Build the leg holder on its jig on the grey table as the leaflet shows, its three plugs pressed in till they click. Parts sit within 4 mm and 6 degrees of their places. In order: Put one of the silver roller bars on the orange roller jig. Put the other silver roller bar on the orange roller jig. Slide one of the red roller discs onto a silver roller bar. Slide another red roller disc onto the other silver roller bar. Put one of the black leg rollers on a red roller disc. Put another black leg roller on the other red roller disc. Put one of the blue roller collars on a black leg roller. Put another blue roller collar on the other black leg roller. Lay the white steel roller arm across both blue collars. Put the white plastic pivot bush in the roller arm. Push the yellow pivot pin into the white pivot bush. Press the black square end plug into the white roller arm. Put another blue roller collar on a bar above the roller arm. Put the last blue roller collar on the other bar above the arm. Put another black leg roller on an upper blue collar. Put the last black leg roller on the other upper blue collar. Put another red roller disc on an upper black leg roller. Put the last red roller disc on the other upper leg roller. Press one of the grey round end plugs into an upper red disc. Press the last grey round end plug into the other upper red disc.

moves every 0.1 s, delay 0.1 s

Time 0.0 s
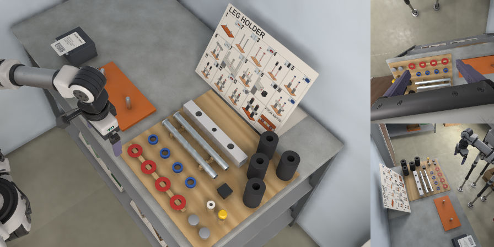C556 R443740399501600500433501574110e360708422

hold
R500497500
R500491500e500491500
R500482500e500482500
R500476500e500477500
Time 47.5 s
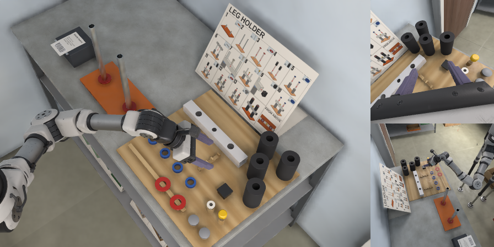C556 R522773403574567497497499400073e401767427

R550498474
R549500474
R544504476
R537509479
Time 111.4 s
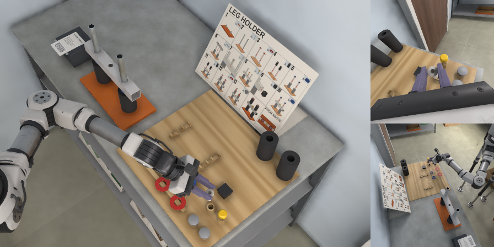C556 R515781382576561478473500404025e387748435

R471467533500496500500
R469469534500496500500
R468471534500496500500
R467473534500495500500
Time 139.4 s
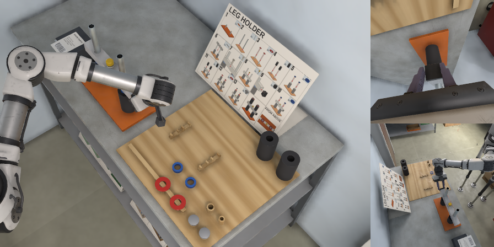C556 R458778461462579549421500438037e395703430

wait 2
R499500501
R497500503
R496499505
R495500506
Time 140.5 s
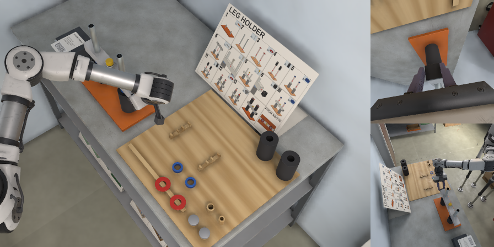C556 R457778462462579548421500438037e394703430

hold
R500501500501500500500
R500501499501500501500
R502501497
R503500496
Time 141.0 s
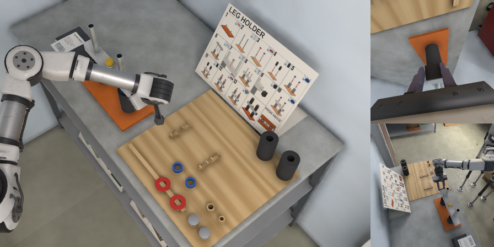C556 R457778461462579548421500438037e394703430

R502499496
hold
hold
hold
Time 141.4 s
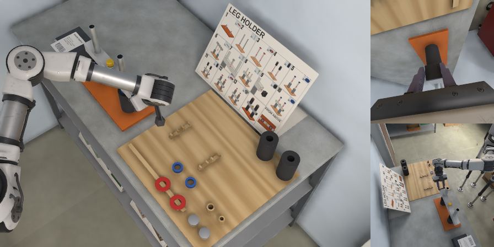C556 R458778461462579549421500438037e395703430

R501499499
R500499500500500500513
hold
hold
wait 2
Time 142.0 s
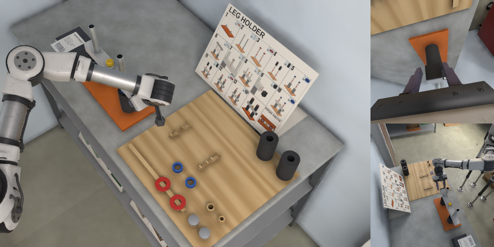C556 R458778461462579549421500438050e395703430

hold
R506498492499499498500
R513497482497497494500
R520499473493493487500
R522504469490490480500
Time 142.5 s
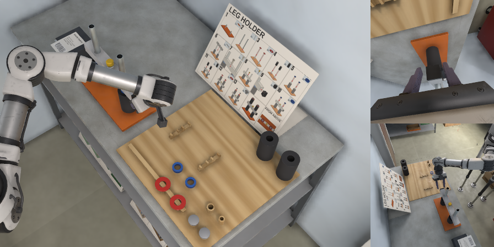C556 R462777456465582545423503436050e395703430

R523508468488488476500
R523512467487488475500
R523514467487488475500
R522515467487487475500
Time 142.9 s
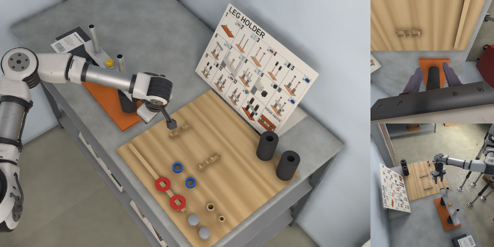C556 R471781442490596526439514422050e387711433

R522515468487487475500
R522516470487488475500
R521517471487488475500
R520518472487487474500e472546501
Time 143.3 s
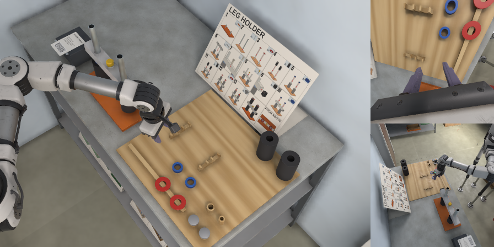C556 R481787429522597509460517410050e377724435

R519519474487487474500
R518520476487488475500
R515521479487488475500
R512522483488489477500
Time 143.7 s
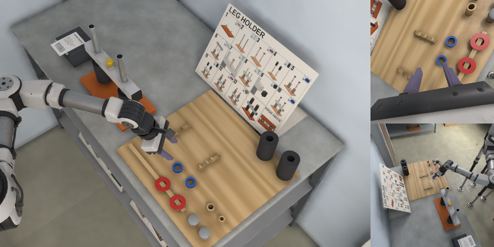C556 R489795418555583499483510402050e366746433

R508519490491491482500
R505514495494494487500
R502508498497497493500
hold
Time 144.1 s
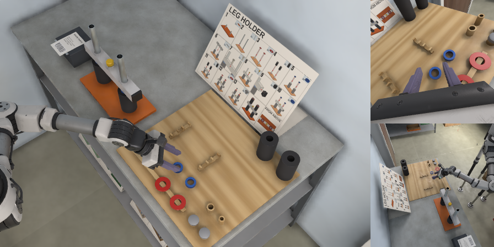C556 R492802414574567497496500400050e359763427

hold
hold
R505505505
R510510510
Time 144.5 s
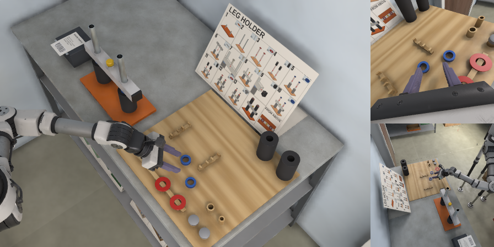C556 R492803414574567497496500400050e359763427

R509517508
R504519504
R501513501
hold
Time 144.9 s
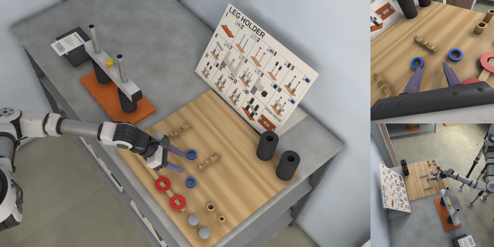C556 R495809417574567497496500400050e361766427

hold
R500500500501500500475
hold
hold
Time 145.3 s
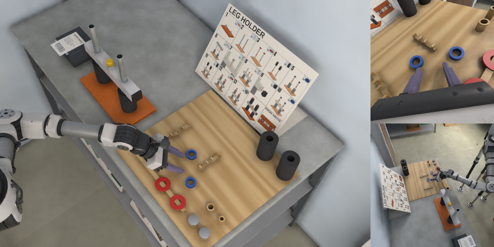C556 R495810417574567498496501400050e362766427

hold
hold
hold
hold
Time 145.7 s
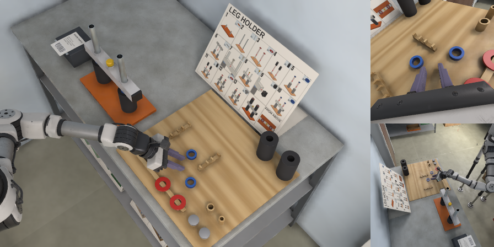C556 R495810417574567498496501400025e362766427

hold
R500488501499499500500
R501476502499498500500
R507472508500495500500
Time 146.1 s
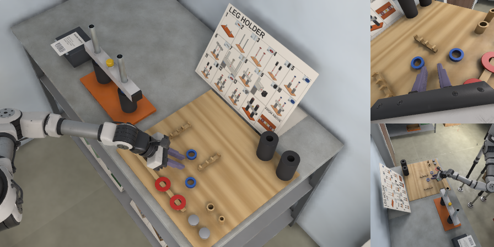C556 R495805418574567498498500400025e362764428

R513476514500492500525
R518486518500492500500
R518497519500492500500
R514507515500493500500
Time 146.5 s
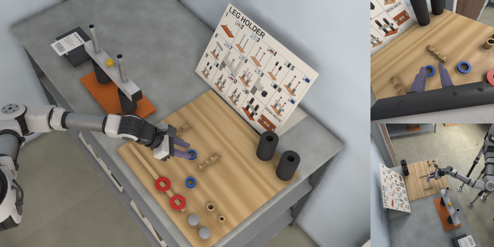C556 R501799424574567506509500400044e369763429

R509512510500495500500
R504510504
hold
hold
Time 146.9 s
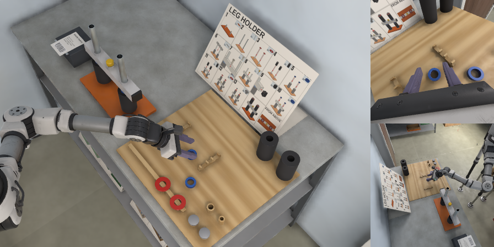C556 R504802427573567510513500401050e371766429

hold
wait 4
R501507500500499499500
R501515500
R501519500
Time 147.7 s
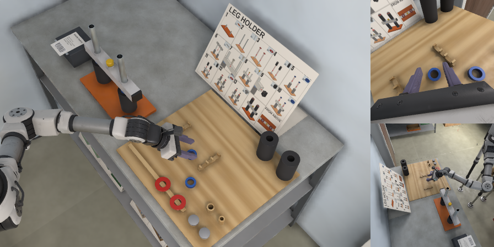C556 R504805427574567510514499401050e371768428

R500517500
R500510500
hold
hold
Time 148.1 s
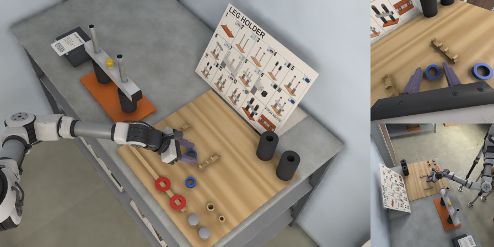C556 R504810427574567510514500401050e371771427

R500500500500500500475
hold
hold
hold
hold
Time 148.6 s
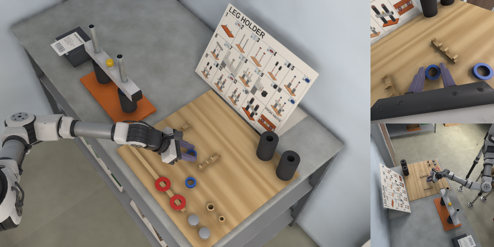C556 R504810427574567510514500401035e371771427

hold
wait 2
R499487501
R497474504
R493461511501499500500
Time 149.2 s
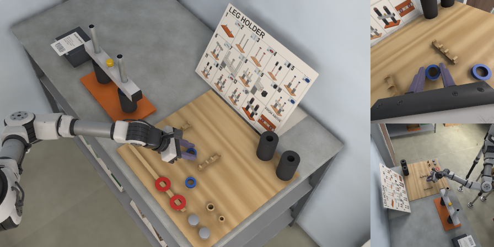C556 R504805428574567510514500401035e370768428

R488455519
R485452525500499500500e485465508
R482453528
R481455529
